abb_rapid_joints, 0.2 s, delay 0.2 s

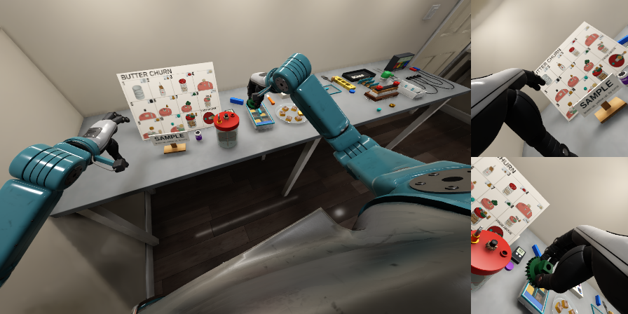R joints 37 43 -16 113 26 -81 32, 557 -338 241, 29 -6 -95, 95 -11 30, 22, tips 15 27 125, 24 64 126, 6 65 125. L joints 44 33 -43 113 17 -62 38, 569 120 212, 44 -14 -89, -84 27 -46, 96, tips 16 25 116, 21 -119 116, 4 -119 117. Torso joints 399. Base. Head -27 51. Camera 108 -34 569, 56 -28 -78, -45 -89 0
T_ROB_R: MoveAbsJ [37.1,42.9,-15.7,113.1,26.2,-81.4,31.6], vmax, fine, tool0;
T_ROB_R: g_MoveTo 22.5;
T_ROB_R: Set_thumb [15.3,27.3,124.6];
T_ROB_R: Set_index [24.2,64.1,125.6];
T_ROB_R: Set_middle [6.4,65.4,125.2];
T_ROB_L: MoveAbsJ [44.4,32.7,-43.0,112.8,17.3,-62.3,38.2], vmax, fine, tool0;
T_ROB_L: g_MoveTo 96.0;
T_ROB_L: Set_thumb [15.7,25.3,115.5];
T_ROB_L: Set_index [21.4,-118.8,116.3];
T_ROB_L: Set_middle [4.5,-119.2,117.3];
Set_torso [398.8];
Set_base [0.0,0.0,0.0];
Set_head [-26.5,51.4];

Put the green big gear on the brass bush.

T_ROB_R: MoveAbsJ [55.0,29.7,-26.8,97.2,30.1,-91.2,25.9], vmax, fine, tool0;
T_ROB_R: g_MoveTo 7.5;
T_ROB_R: Set_thumb [17.0,41.3,120.8];
T_ROB_R: Set_index [23.1,56.1,123.8];
T_ROB_R: Set_middle [6.2,61.0,123.9];
T_ROB_L: MoveAbsJ [44.4,32.8,-43.0,112.8,17.4,-62.2,38.1], vmax, fine, tool0;
T_ROB_L: Set_thumb [14.9,25.6,115.3];
T_ROB_L: Set_index [21.4,-119.6,115.6];
T_ROB_L: Set_middle [3.6,-118.5,117.2];
Set_base [0.1,-0.2,0.0];
